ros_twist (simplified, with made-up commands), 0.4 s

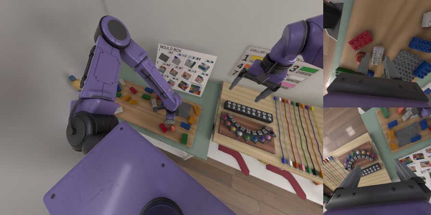R 538 -56 355, 0 0 -100, 0 100 0, 94. L 371 183 60, 0 0 -100, 86 51 0, 41. Base. Head 38 59. Camera 103 42 704, 40 31 -86, 61 -79 0

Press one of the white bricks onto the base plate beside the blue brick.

right_twist: {linear: {x: 0.000, y: 0.000, z: 0.000}, angular: {x: 0.00, y: 0.00, z: 0.00}}
right_gripper: {position: 0.094}
left_twist: {linear: {x: -0.005, y: 0.008, z: -0.057}, angular: {x: 0.00, y: 0.00, z: 0.04}}
left_gripper: {position: 0.041}
cmd_vel: {linear: {x: 0.000, y: 0.000}, angular: {z: 0.000}}
head: {pan: 0.00, tilt: 0.00}
